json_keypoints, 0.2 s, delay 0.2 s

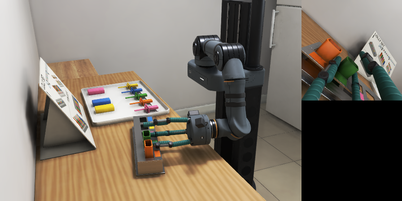R 522 446 87, 97 -22 -1, 2 0 100, 58. Base. Camera 771 1317 568, -27 -89 -37, -95 30 -4
{"arm": {"points": [405.3, 472.9, 88.3, 521.6, 446.0, 47.8, 522.8, 446.0, 125.3]}, "base": [0.0, 0.0, 0.000]}

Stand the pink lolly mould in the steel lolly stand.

{"arm": {"points": [376.3, 475.5, 108.8, 491.8, 446.4, 67.6, 492.9, 444.3, 145.0]}, "base": [0.0, 0.1, 0.000]}
